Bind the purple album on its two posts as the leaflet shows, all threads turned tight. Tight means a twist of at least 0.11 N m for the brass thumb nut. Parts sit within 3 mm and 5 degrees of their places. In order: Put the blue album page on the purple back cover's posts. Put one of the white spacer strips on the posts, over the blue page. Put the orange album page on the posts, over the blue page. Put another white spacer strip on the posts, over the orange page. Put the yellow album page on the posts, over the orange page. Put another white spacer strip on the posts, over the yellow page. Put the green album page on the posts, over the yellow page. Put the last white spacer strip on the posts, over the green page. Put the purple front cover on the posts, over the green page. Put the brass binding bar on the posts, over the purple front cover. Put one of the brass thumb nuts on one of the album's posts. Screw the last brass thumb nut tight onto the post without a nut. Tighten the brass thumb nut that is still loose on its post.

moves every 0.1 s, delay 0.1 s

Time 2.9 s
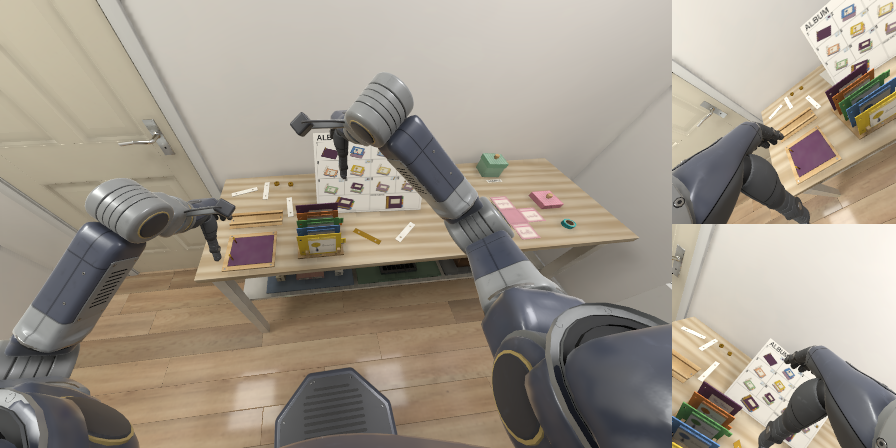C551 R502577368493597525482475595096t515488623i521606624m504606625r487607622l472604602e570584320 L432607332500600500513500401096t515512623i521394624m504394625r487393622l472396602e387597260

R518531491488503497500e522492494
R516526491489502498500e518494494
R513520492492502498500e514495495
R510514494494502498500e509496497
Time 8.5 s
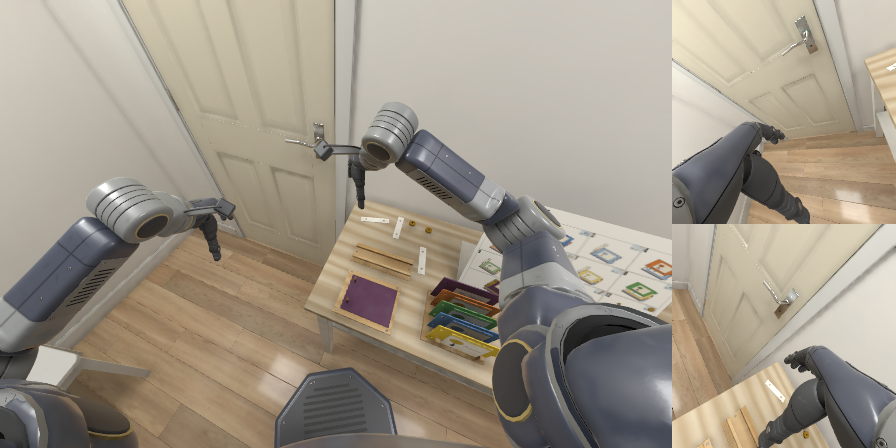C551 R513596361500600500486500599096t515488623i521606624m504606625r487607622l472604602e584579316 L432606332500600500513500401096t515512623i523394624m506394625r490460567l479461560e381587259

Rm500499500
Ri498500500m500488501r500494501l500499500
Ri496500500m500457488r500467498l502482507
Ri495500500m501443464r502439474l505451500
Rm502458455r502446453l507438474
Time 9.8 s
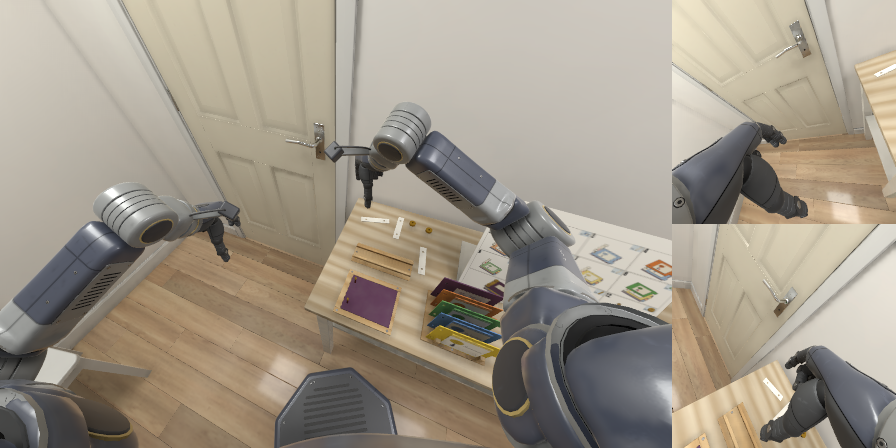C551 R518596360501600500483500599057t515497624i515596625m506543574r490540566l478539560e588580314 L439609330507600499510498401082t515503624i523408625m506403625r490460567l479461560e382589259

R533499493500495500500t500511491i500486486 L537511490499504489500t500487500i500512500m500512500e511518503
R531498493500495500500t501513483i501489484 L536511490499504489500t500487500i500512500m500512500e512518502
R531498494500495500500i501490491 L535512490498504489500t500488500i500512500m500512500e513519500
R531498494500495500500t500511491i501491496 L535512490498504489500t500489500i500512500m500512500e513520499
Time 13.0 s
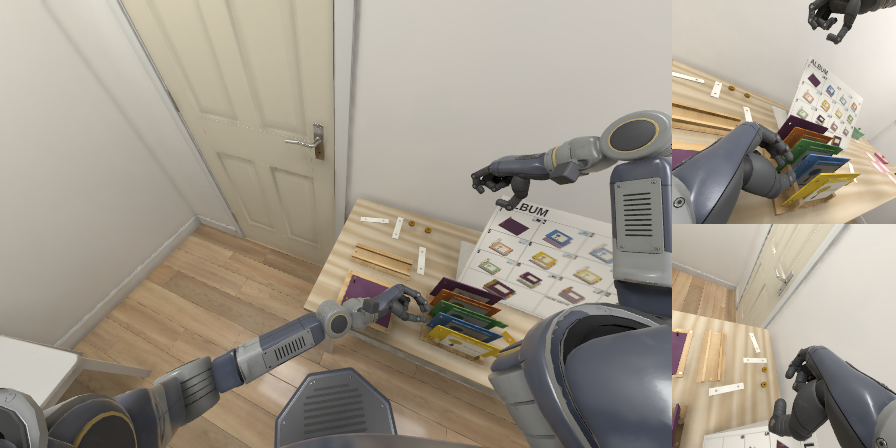C551 R590593349500600500446500584019t517523606i517570607m506544574r490540566l479539560e616590270 L555646300587535465463500407012t515467625i523440625m506440625r490459566l479461559e431629258

hold
L499499498
hold
R498499499 L499499498
hold
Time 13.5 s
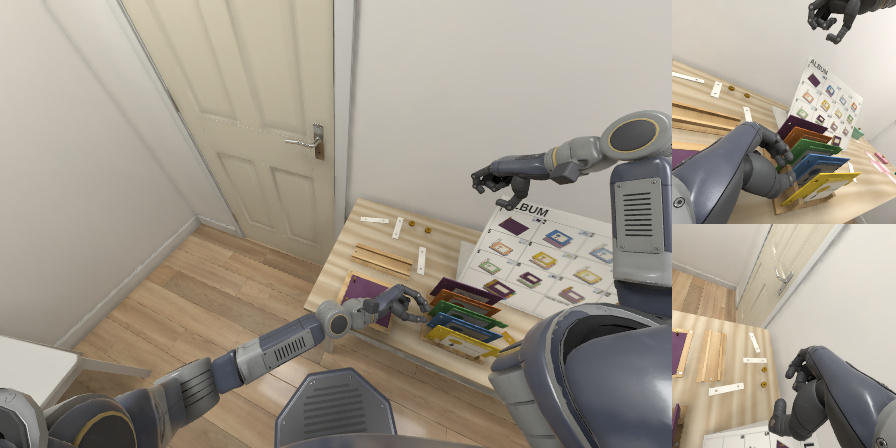C551 R590593349500600500446500584019t517523606i517570607m506544574r490540566l479539560e616590270 L555646300587535465463500407012t515467625i523440625m506440625r490459566l479461559e431629258

hold
L507503496
L516507494
L518508493
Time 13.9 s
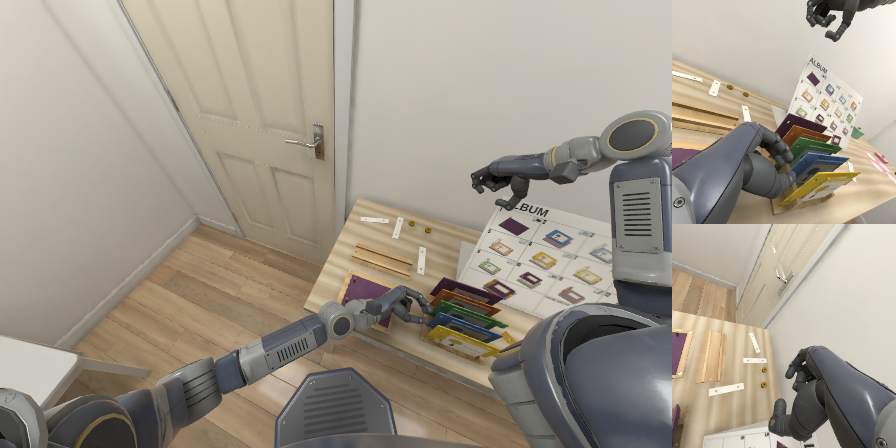C551 R589593349500600500446500584019t517523606i517570607m506544574r490540566l479539560e616590270 L558647299587535465463500407012t515467625i523440625m506440625r490459566l479461559e432630258

L516507493
R499499498 L509504495
hold
hold
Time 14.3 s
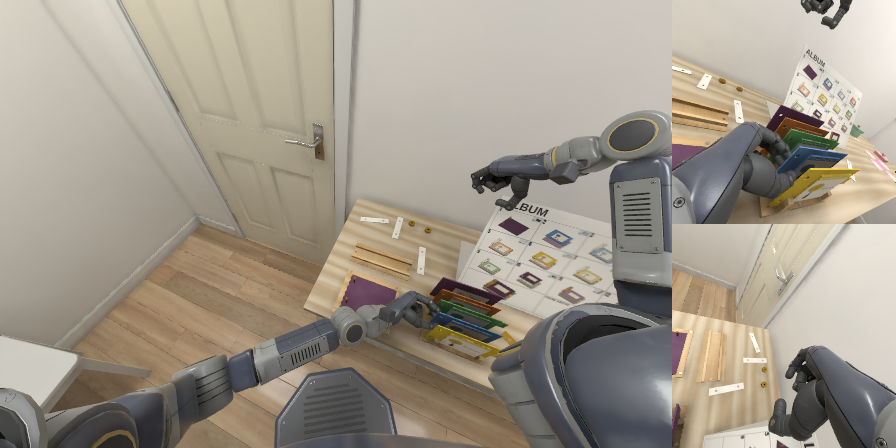C551 R589593349500600500446500584019t517523606i517570607m506544574r490540566l479539560e616590270 L563650297587535465463500407012t515467625i523440625m506440625r490459566l479461559e437630259

hold
Lt500497500i500502500m500502500
Lt500494500i500504500m500505500
Lt500494500i500504500
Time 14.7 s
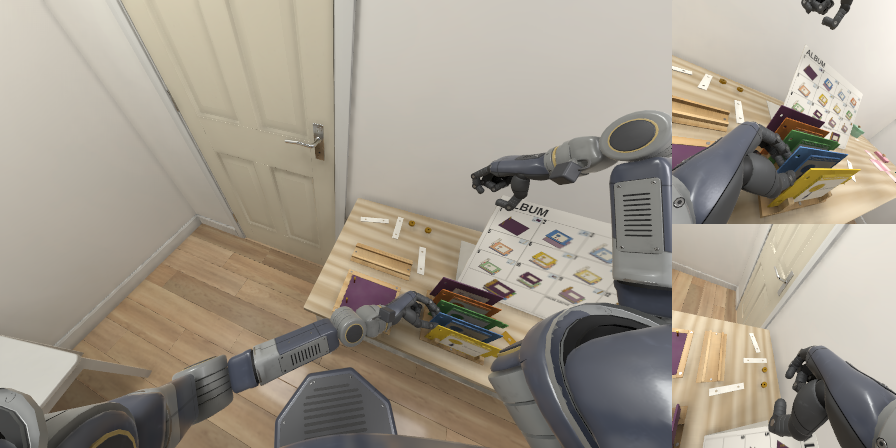C551 R589593349500600500446500584019t517523606i517570607m506544574r490540566l479539560e616590270 L563650297587535465463500407009t515465625i523441625m506441625r490459566l479461559e437630259

Lt500494500i500505500m500505500
Lt500495500i500505500m500500499
Lt500498499i500501499m500501499
Lt500494497i499502498m500504498
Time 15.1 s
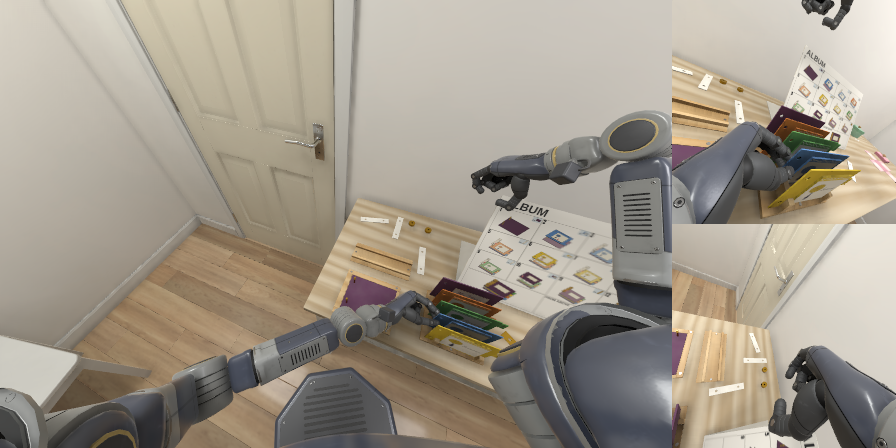C551 R589593349500600500446500584019t517523606i517570607m506544574r490540566l479539560e616590270 L563650297587535465463500407000t515459625i524445626m506444625r490459566l479461559e437630259

Lt501489496i499505498m500507498r500500497l501500498
Lt501487495i498507498m499508497
Lr500500497l501499497
Lr500500497
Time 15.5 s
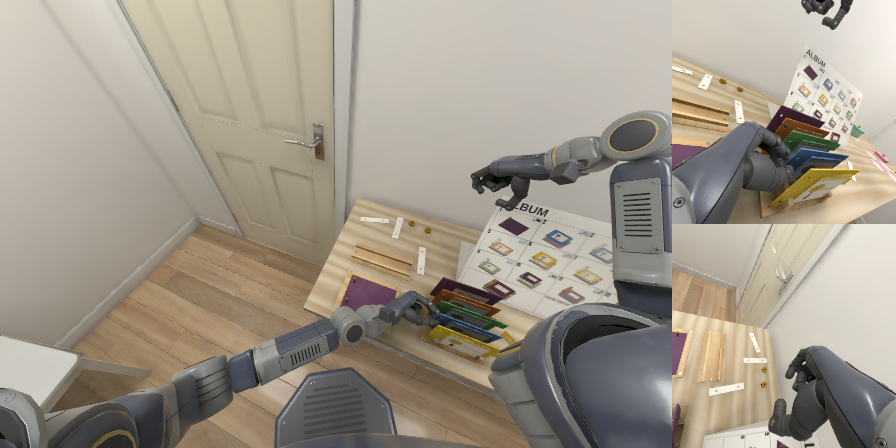C551 R589593349500600500446500584019t517523606i517570607m506544574r490540566l479539560e616590270 L563650297587535465463500407000t515458624i523445625m506445625r490460563l479461557e437630259

Ll500500498
Lr500500497l500500498
L499498499i499507497l500500498
L499483498r500499497l500499498
L499465498
L498455499r500499498l500499498
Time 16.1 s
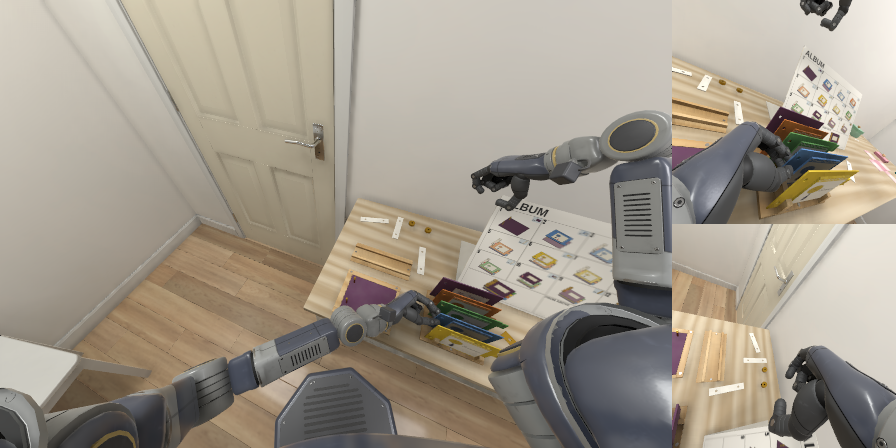C551 R589593349500600500446500584019t517523606i517570607m506544574r490540566l479539560e616590270 L563647297587535465463500407000t515458624i523445625m506445625r490459559l479460553e438631257

L498451500
L497451501498500500500i499506498m500506497r499499498
L494453503496500502500
L488468506492499505500
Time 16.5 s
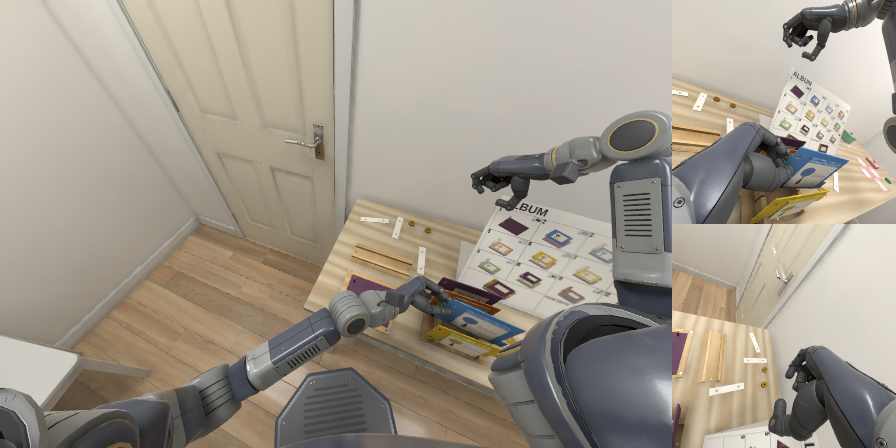C551 R589593349500600500446500584019t517523606i517570607m506544574r490540566l479539560e616590270 L563626297587535465463499407000t515458624i523445625m506445625r490458557l478459552e441631256

L483487508488498507500
L480499509486497508500e496496513
L479504510485497508500
L479506510485498509500
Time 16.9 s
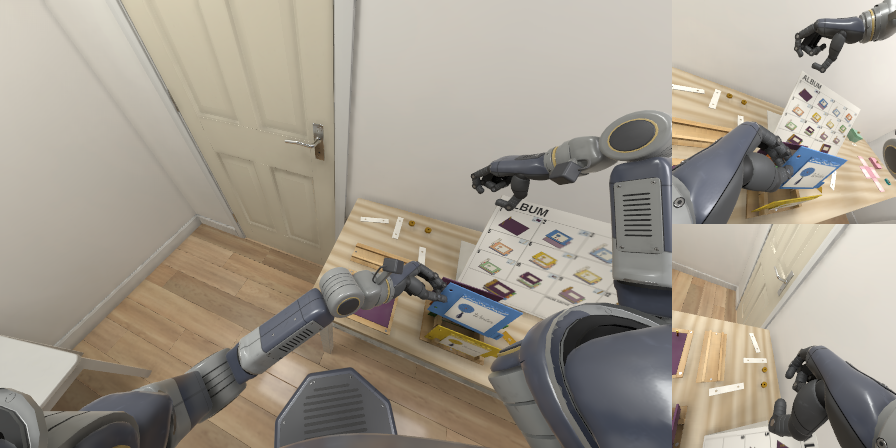C551 R589593349500600500446500584019t517523606i517570607m506544574r490540566l479539560e616590270 L556618301585537462467480408000t515458624i523445625m506446625r490458556l478459551e441630262

L480507510485498509500
L480507510485498509500
L479506510486498509500
L479505510486498509500
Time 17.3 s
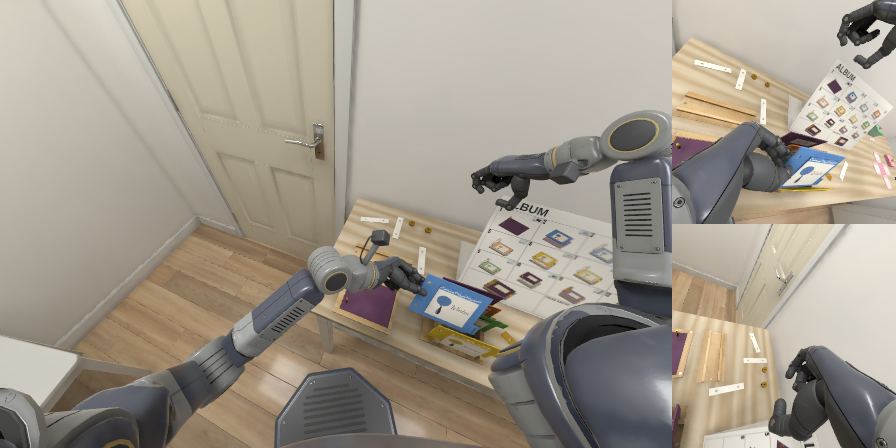C551 R589593349500600500446500584019t517523606i517570607m506544574r490540566l479539560e616590270 L547621305581538456475454415000t515458624i523445625m506446625r490458556l478459551e440627267

L480506510485498509500
L480507510485498508500
L480507510486498509500
L479506510486498509500
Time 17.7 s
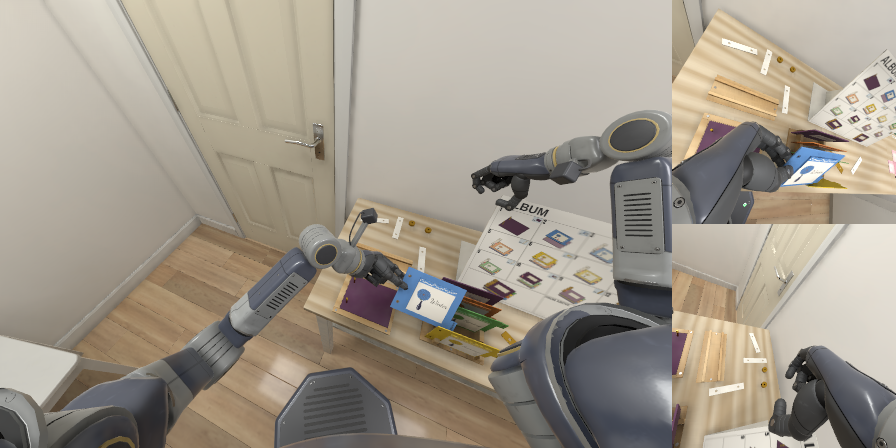C551 R589593349500600500446500584019t517523606i517570607m506544574r490540566l479539560e616590270 L538624310578538450485433427000t515458624i523445625m506446625r490458556l478459551e439624273

L479507510486498509500
L480509510485498509500
L480511510485498509500
L480514510486497509500
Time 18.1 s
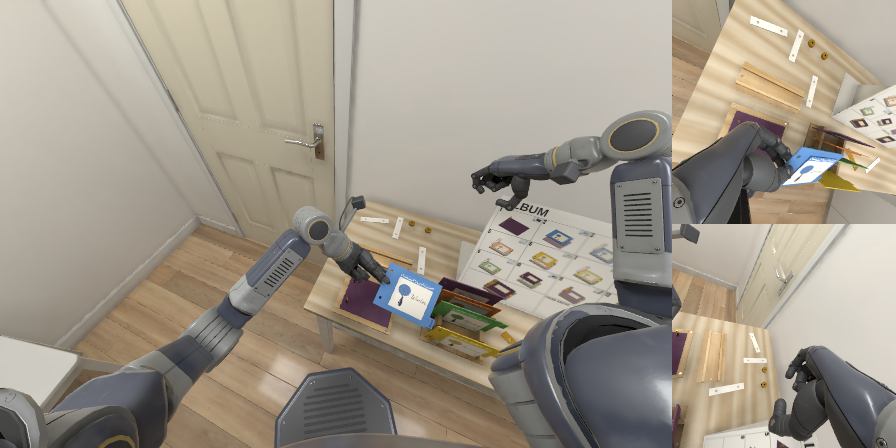C551 R589593348500600500446500584019t517523606i517570607m506544574r490540566l479539560e616590270 L529628315574537444498417444000t515458624i523445625m506446625r490458556l478459551e438621279

L479516510486497509500
L479518510486498509500
L480520510485498508500e498490512
L480522510485498508500
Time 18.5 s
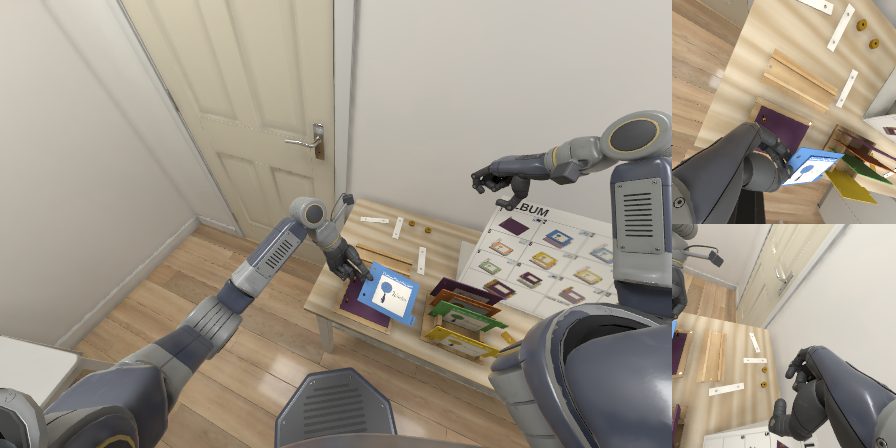C551 R589593348500600500446500584019t517523606i517570607m506544574r490540566l479539560e616590270 L520635319572533439512407464000t515458624i523445625m506446625r490458556l478459551e437617284

L479523510487498509500
L483524507492498511500
L489524504498499513500
L495522501505500513500
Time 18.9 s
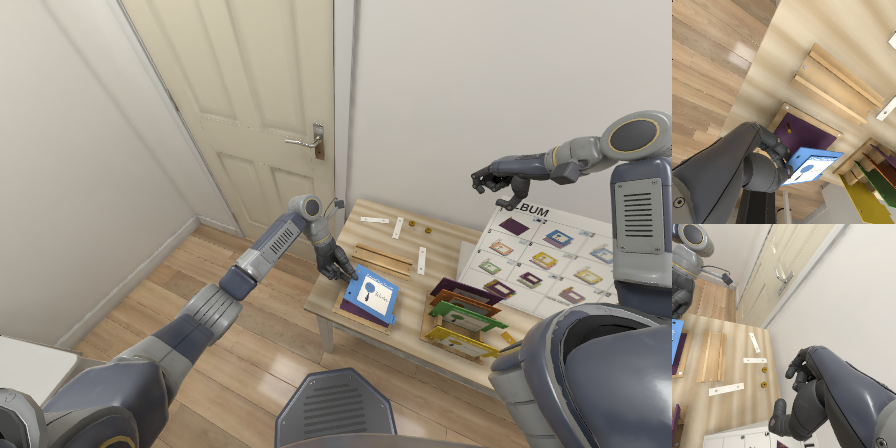C551 R590593348500600500446500584019t517523606i517570607m506544574r490540566l479539560e616590269 L511646324570531435526405483000t515458624i523445625m506446625r490458556l478459551e437614288

L499518500509501512500i499507497m500505498r500499500l500499499
L500511499507501508500
L500504499
L499500499501500501500
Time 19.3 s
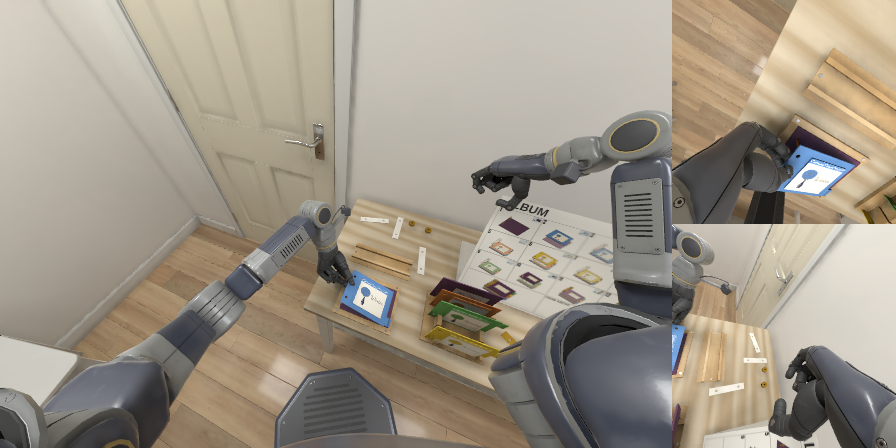C551 R590593348500600500446500584019t517523606i517570607m506544574r490540566l479539560e616590270 L510654325562547438542413475000t515458624i524445625m506445625r490457556l478458551e439613289

hold
L499499499
L500500499500499500500
L500501499500498500500
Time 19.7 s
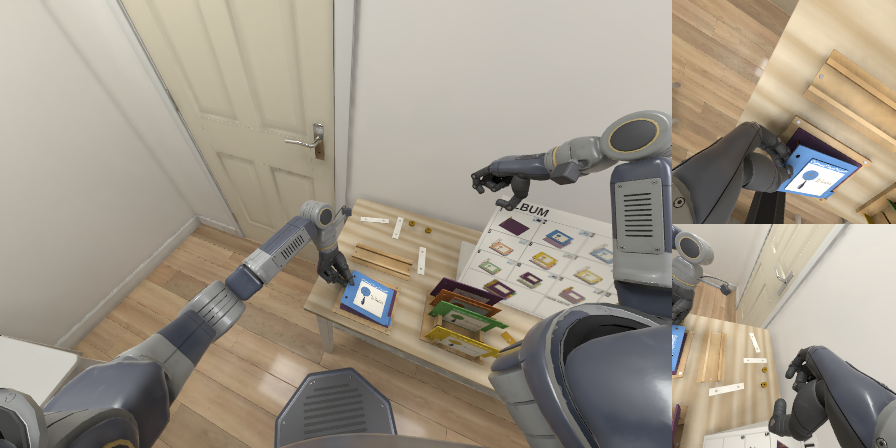C551 R589593348500600500446500584019t517523606i517570607m506544574r490540566l479539560e616590270 L510655325562548438543413475000t515458624i524445625m506445625r490457556l478458551e439613289

L500504499501499499500
L499507499502500498500
L499510499503501498500
L499510498503501499500
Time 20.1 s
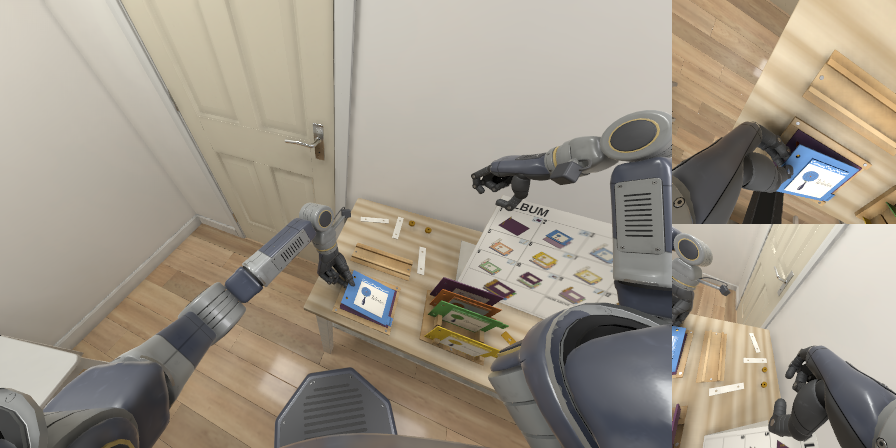C551 R589593348500600500446500584019t517523606i517570607m506544574r490540566l479539560e616590270 L510657325563548440542413474000t515458624i524445625m506445625r490457556l478458551e438614288

L499506498502500499500
hold
Lt500489496m500507496
hold
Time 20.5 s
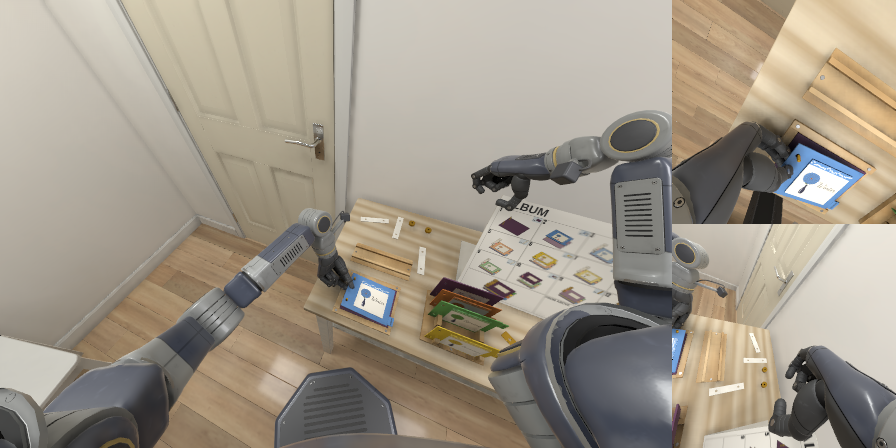C551 R590593348500600500446500584019t517523606i517570607m506544574r490540566l479539560e616590270 L510660325564549440540413472000t515457624i524445625m507445625r490457556l478458551e438615286

Lt500491497m499506497
Lt500496499i499503499m499502499
Lt500501500i500499500m500499500
L499498500t500502500i500498500m500498500
L498497500t500503500i500497500m500497500
L495498500t500504500i500496500m500496500
L493499501
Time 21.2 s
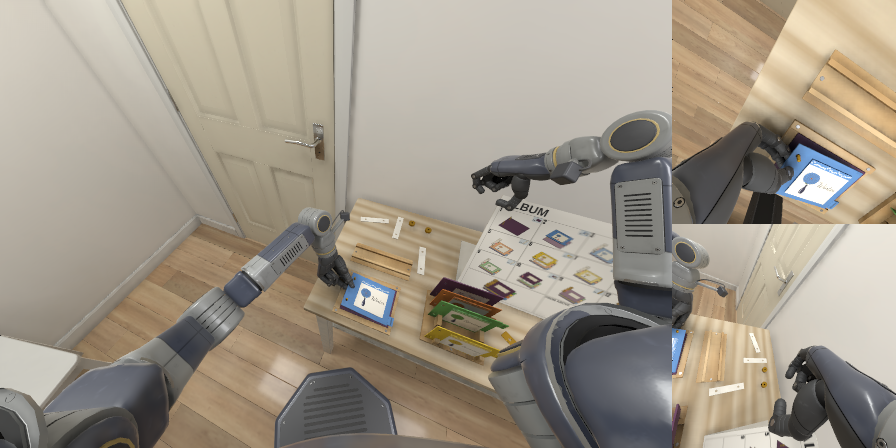C551 R590593348500600500446500584019t517523606i517570607m506544574r490540566l479539560e616590270 L510659325564549441540413472003t515460624i524442625m506442626r490457556l478458551e438615286

L491499503
L488499504
L485493504e491496503
L484484505t500502500i500501500r500501502l500502503
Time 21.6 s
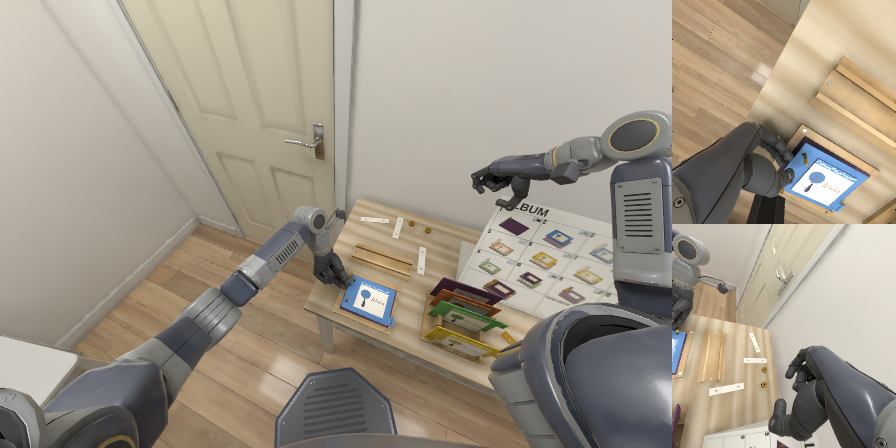C551 R589593348500600500446500584019t517523606i517570607m506544574r490540566l479539560e616590270 L506659326564549441540413472009t515463624i524439625m506439626r490457556l478458551e436615286

L486475505t500503500r500502506
L489470503r500501505l501502506
L493479501l501500504
L497492500r500500502l501500502
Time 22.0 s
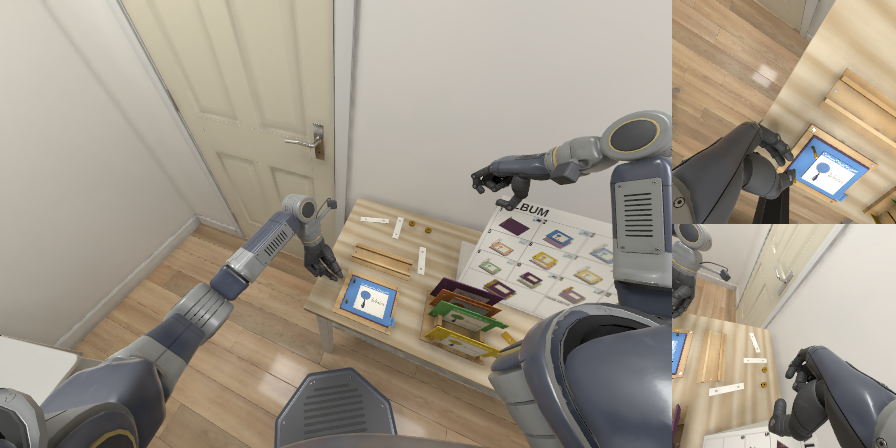C551 R590593348500600500446500584019t517523606i517570607m506544574r490540566l479539560e616590270 L500649329564549441540413471011t515466624i524440625m506439626r490459561l478460554e433613288

Lr500500502l500500502
Lr500500502
R498500500 L499499499r500500502l500500502
R493512507500496500500 L489496509r500500502
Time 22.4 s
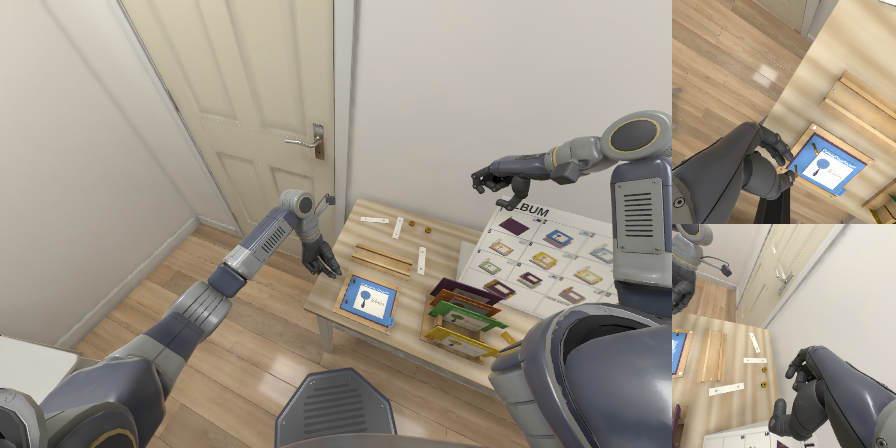C551 R590593348500600500446500584019t517523606i517570607m506544574r490540566l479539560e616590270 L500647329564549441540413472011t515466624i524440625m506439626r490459564l478460558e432612289

R485528516500492500500 L476493522
R481536522500490500500 L470491529r500501501
R480537523500489500500 L470491529r500501501l501501501
R481536521501489499500e489509514 L479494518
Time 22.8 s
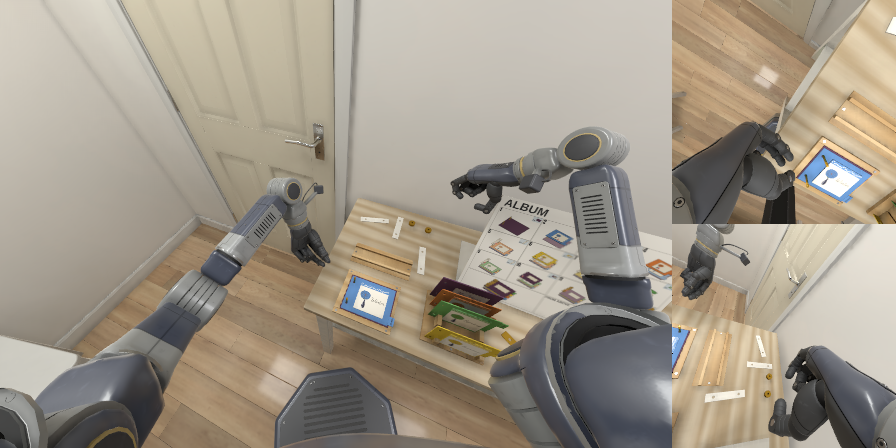C551 R583605356499600500436500577019t517523606i517570607m506544574r490540566l479539560e612595274 L490644339564549440540413472011t515466624i524440625m506439626r490459565l478460559e430608292

R482535520501489499500e489507514 L492497505
R482535520501490500500e488507517
R481536521500490500500
R481536522500489500500
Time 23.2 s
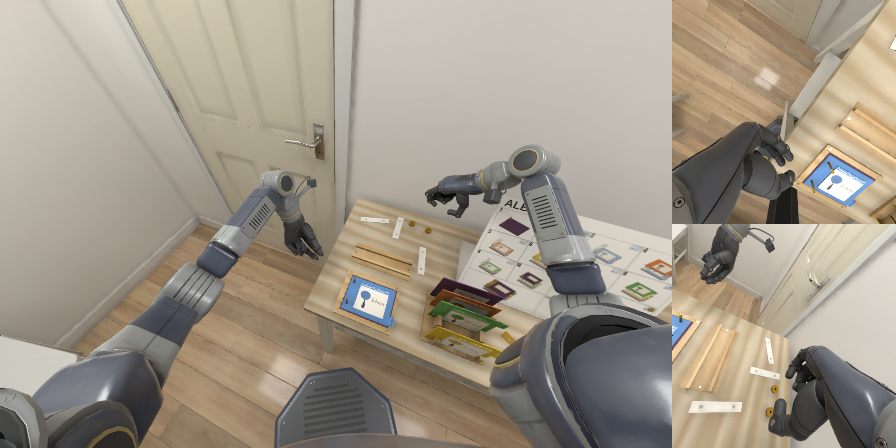C551 R575622366500600500424500565019t517523606i517570607m506544574r490540566l479539560e607598280 L486643342564549441540413472011t515466624i524440625m506439626r490460566l479461560e429605295

R481536523501489500500
R481536522501490500500
R481535521501490500500
R482535521501490500500
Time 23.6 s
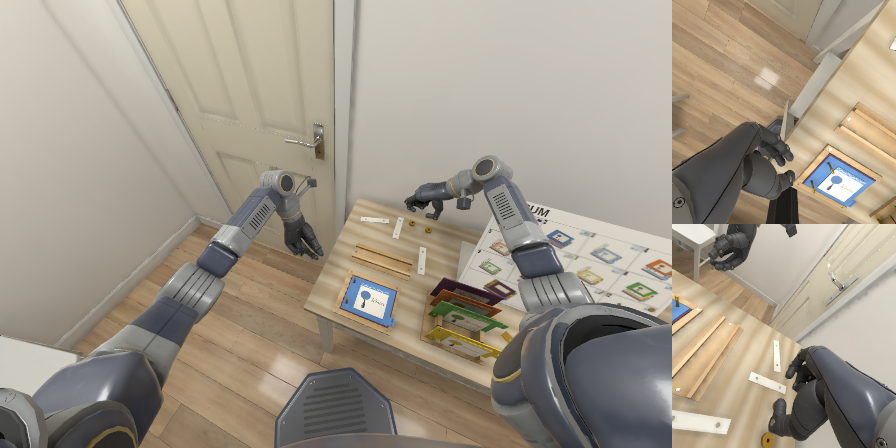C551 R567639377500600499414500551019t517523606i517570607m506544574r490540566l479539560e600600290 L486643342564549441540413472011t515466624i524440625m506439626r490460566l479461560e430605294

R482536521501490500500
R485536517501491500500e476493527
R489536512501494499500e478494522
R494524506501497499500
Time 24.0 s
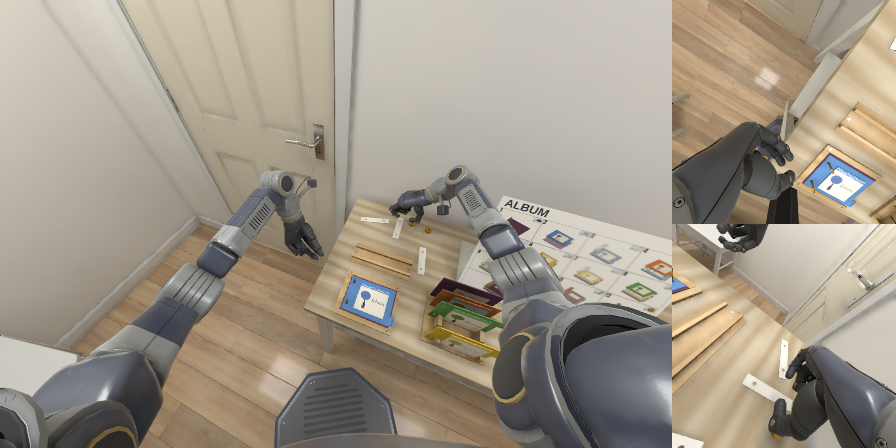C551 R560656385500600500408500538019t517523606i517570607m506544574r490540566l479539560e590599301 L486643342564549441540413472011t515466624i524440625m506439626r490460566l479461560e430605294

R498508501
hold
hold
R500511498
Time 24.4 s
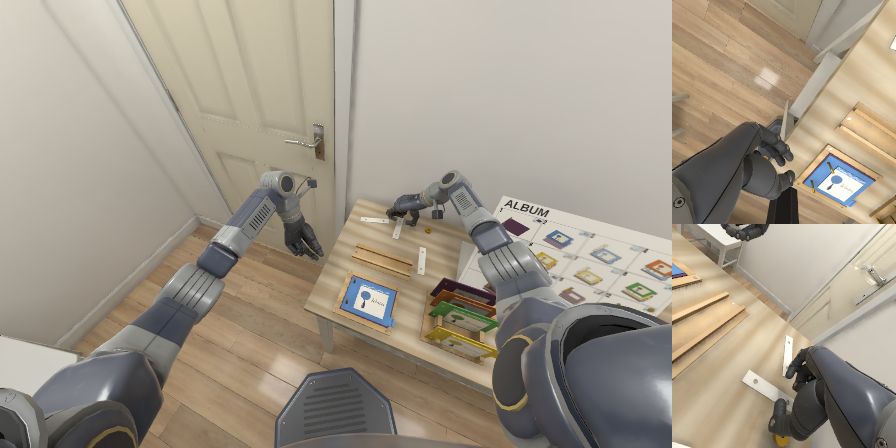C551 R559660387500600500407500537019t517523606i517570607m506544574r490540566l479539560e586598304 L486643342564549441540413471011t515466624i524440625m506439626r490460566l479461560e430605294

R500521499
R499520499
R499513498
R500506498500500500500
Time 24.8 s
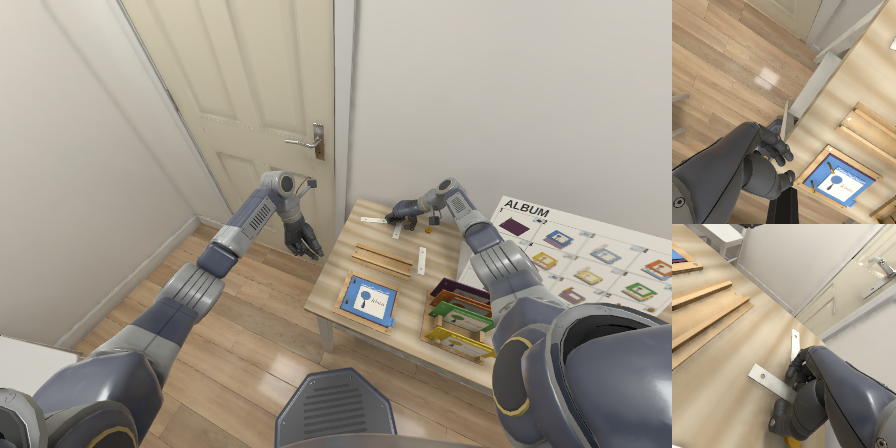C551 R559668386500600500407500537019t517523606i517570607m506544574r490540566l479539560e583599305 L486643342564549441540413472011t515466624i524440625m506439626r490460566l479461560e430605294

hold
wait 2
Rt500505500i500495500
hold
hold
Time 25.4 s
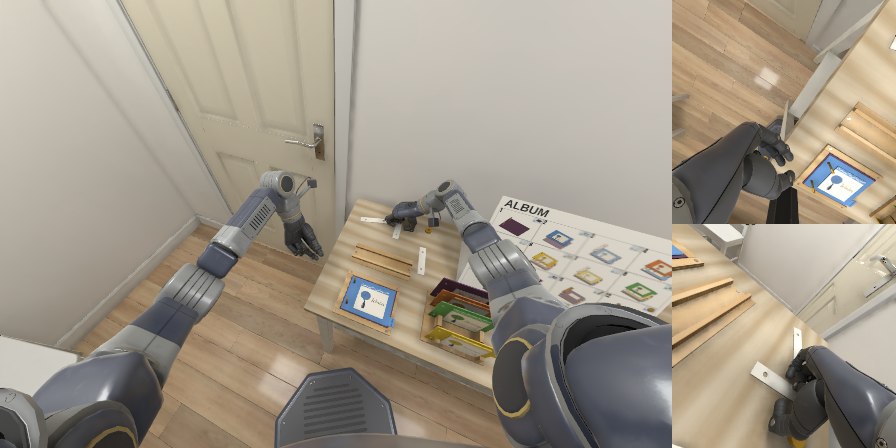C551 R560669387500600500407500537017t517524606i517569607m506544574r490540566l479539560e582599306 L486643342564549441540413472011t515466624i524440625m506439626r490460566l479461560e430605294

R499499498i500495500
Rt500501500
Rt500502500i500495500
Rt500503500i500495500
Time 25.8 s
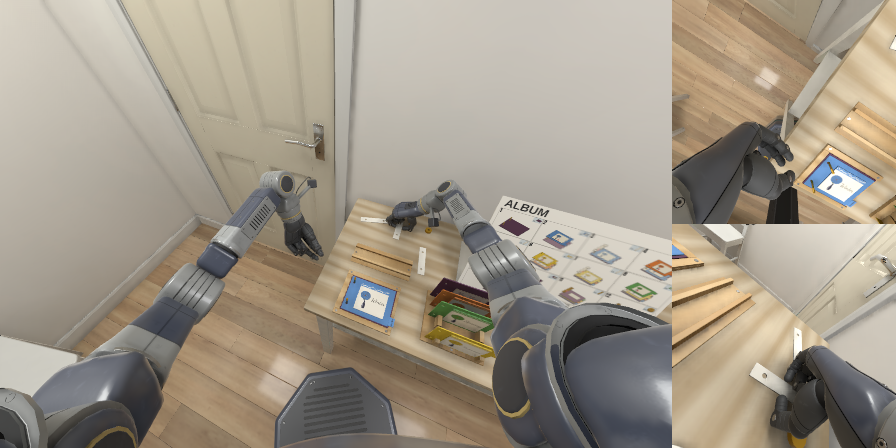C551 R560669387500600500407500537010t517529606i518563608m506543574r490540566l479539560e582600306 L486643342564549441540413472011t515466624i524440625m506439626r490460566l479461560e430605294

Rt500501500i500499500
Rt501502498i501498498m500500499r500500499l500500499
Rt501505497i501495497m500500497r500500497l500500497
R499500499t501507497i502492496l501500497
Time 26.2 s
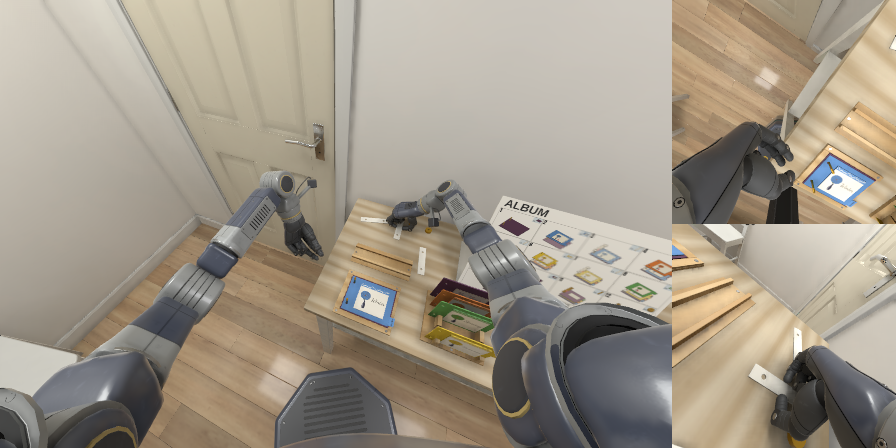C551 R560669387500600500407500537008t518530606i518562608m506544574r490540566l479539559e582600306 L486643342564549441540413472011t515466624i524440625m506439626r490460566l479461560e430605294

Rm500500497r500500497
R499501498i501492496m500500497r500500497l501501497
Rm500500497r500500497
Rm500500497r500500497l500500498
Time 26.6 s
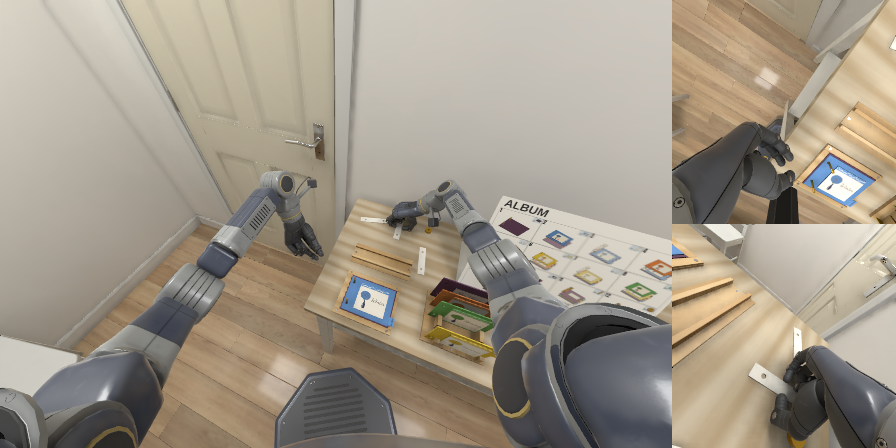C551 R560669387500600500407500537008t518530606i518563608m506544569r490540562l479540555e582599306 L486643342564549441540413472011t515466624i524440625m506439626r490460566l479461560e430605295

Rm500500497r500500497l500500498
hold
Rm500500497r500501498l500501498
hold
hold
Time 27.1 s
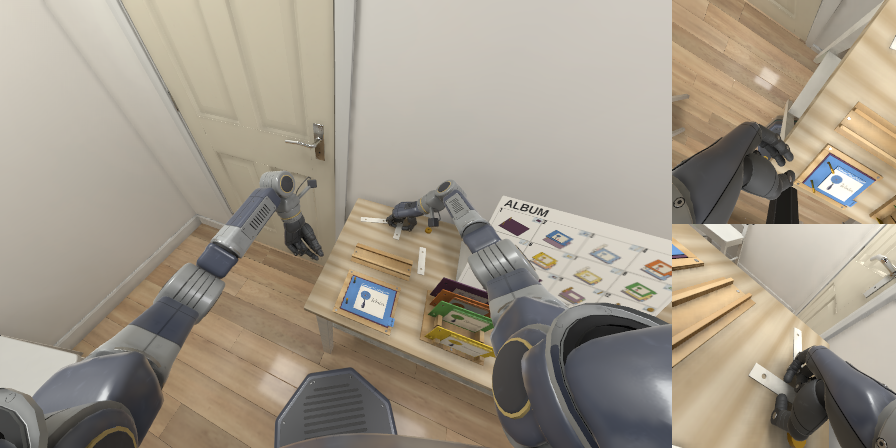C551 R560669387500600500407500537008t518530606i518563608m506544566r491540558l479540553e582599306 L486643342564549441540413471011t515466624i524440625m506439626r490460566l479461560e430605295

Rm500501498r499501499l500501499e502496502
Re505493503
hold
Rt500506497r500501499e503492504
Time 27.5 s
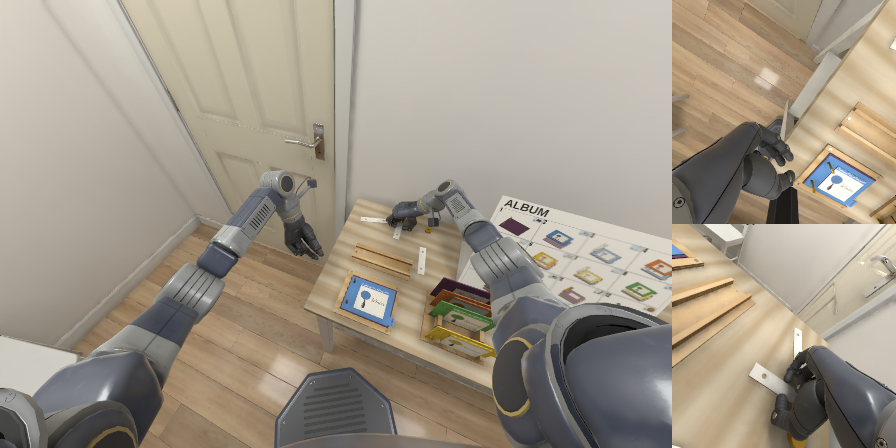C551 R560669387500600500407500537009t518530606i518563608m506545563r490541557l478541551e583598307 L486643342564549441540413472011t515466624i524440625m506439626r490460566l479461560e430605295

hold
hold
R500499498
R500493498
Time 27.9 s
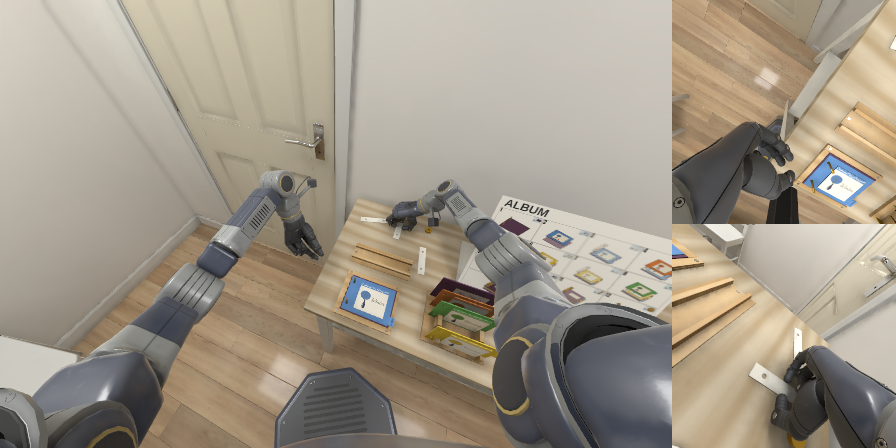C551 R559669387500600500407500536009t518530606i518563608m506545563r490542556l478542551e585596307 L486643342564549441540413471011t515466624i524440625m506439626r490460566l479461560e430605295

R498485497
R492476489
R485470478
R478471470e525503475
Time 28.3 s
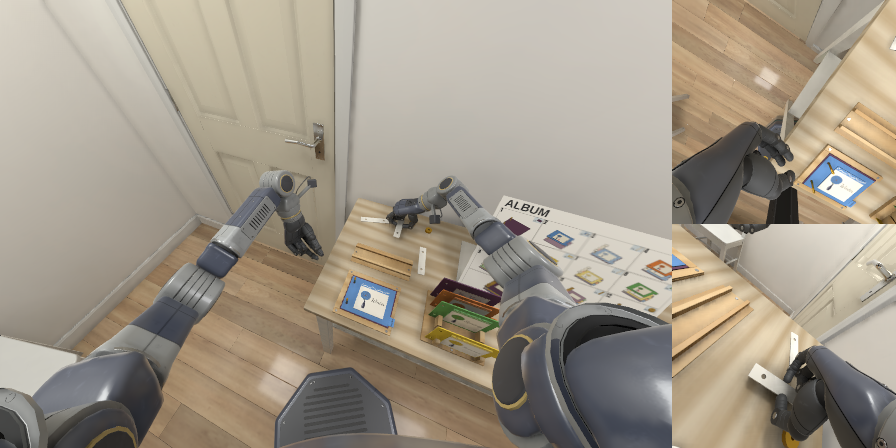C551 R558663385500600500407500537009t518530607i518562608m506545563r490542556l478542551e590596303 L486643342564549440540413472011t515466624i524440625m506439626r490460566l479461560e430605294

R474475465e521503476
R471480463e516506477
R470484462e512507479 L499500499
R469489460e508507480
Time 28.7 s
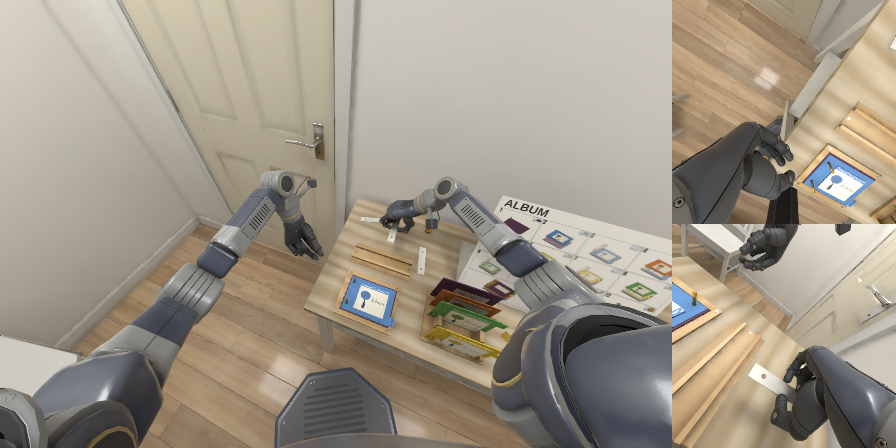C551 R548653371500600500407500537009t518530607i518562608m506545563r490542556l478542551e600598292 L486643342564549441540413472011t515466624i524440625m506439626r490460566l479461560e430605295

R469493460e505508481
R469496459e503510483
R469498459500501501500e502510484
R469499460
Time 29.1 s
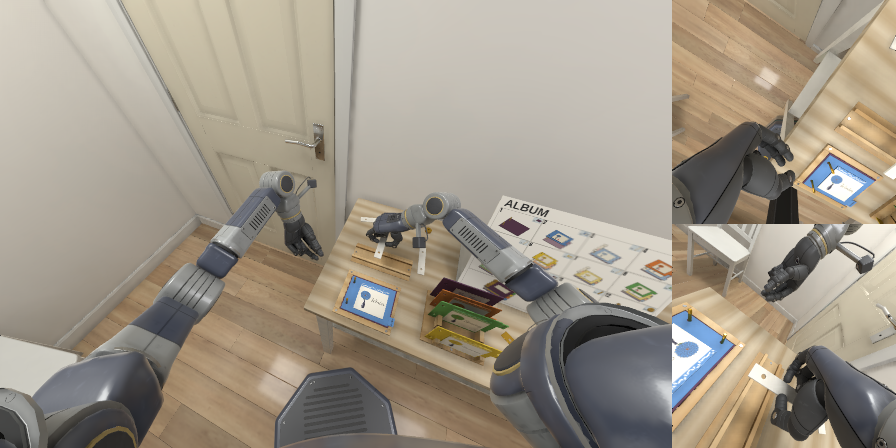C551 R534649353500600500407500537009t518530607i518562608m506545563r490542556l478542551e603602282 L486643342564549440540413472011t515466624i524440625m506439626r490460566l479461560e430605295

R469500460
R469500460
R470500460
R473503463
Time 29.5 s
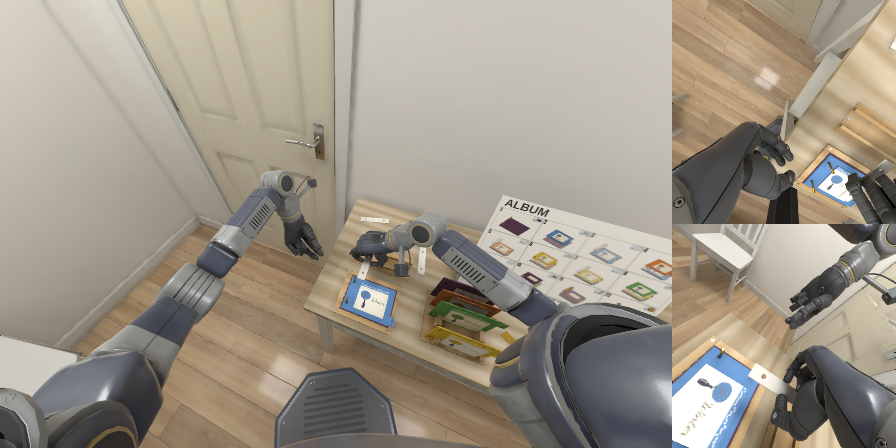C551 R521649335499600501407499538009t518530607i518562608m506545563r490542556l478542551e603607275 L486643342564549441540413472011t515466624i524440625m506439626r490460566l479461560e430605295

R476509468499500500500
R485515480
R495518492
R500513499
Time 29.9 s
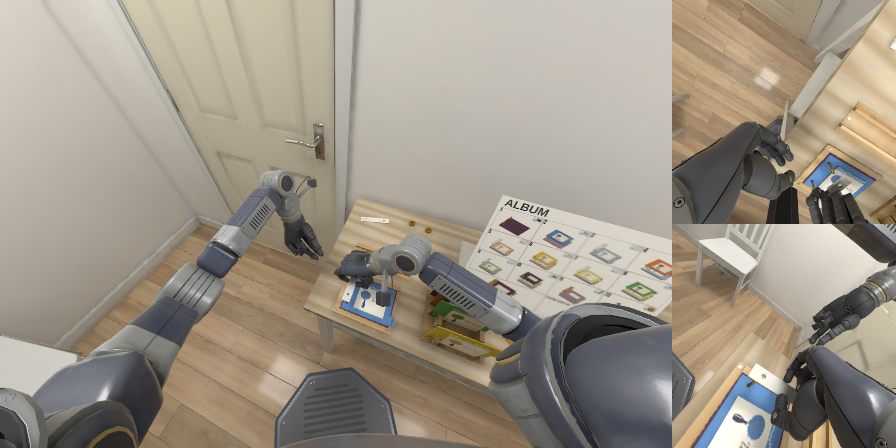C551 R511653322499600500407500538009t518530607i518562608m506545563r490542556l478542551e600612271 L486643342564549441540413472011t515466624i524440625m506439626r490460566l479461560e430605295

hold
hold
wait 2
R499500500500499500500
R499503500
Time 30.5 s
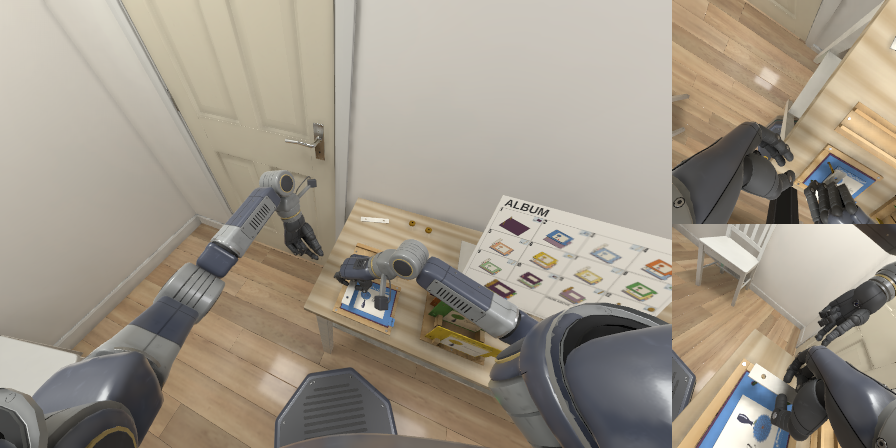C551 R511656322499600500407500538009t518530607i518562608m506545563r490542556l478542551e599613270 L486643342564549441540413472011t515466624i524440625m506439626r490460566l479461560e430605295

R500506500
R500506499
R500506499
R500509499
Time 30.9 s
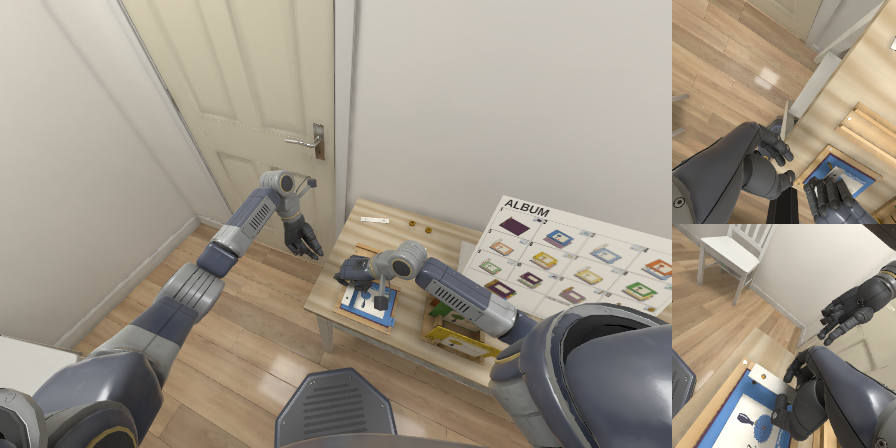C551 R511659322499600499407500537009t518530607i518562608m506545563r490542556l478542551e599613270 L486643342564549441540413472011t515466624i524440625m506439626r490460566l479461560e430605295

R500512499
R499512499
R499511499
R500507499
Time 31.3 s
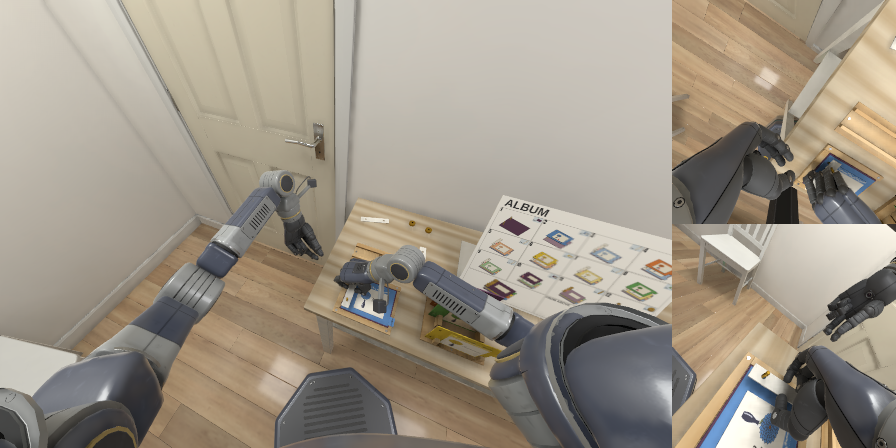C551 R511664322499600499407500537009t518530607i518562608m506545563r490542556l478542551e598614269 L486643342564549441540413472011t515466624i524440625m506439626r490460566l479461560e430605295

hold
hold
hold
Rt500503498i501496499
Rt501500500i500499500
